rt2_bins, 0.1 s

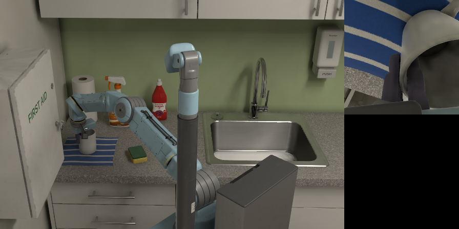R 781 -3 978, 12 -1 -99, -8 -100 0, 6. Base. Camera -704 869 1957, 64 -62 -45, -70 -71 0

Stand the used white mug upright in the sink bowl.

0 128 128 135 128 128 128 254 128 128 128
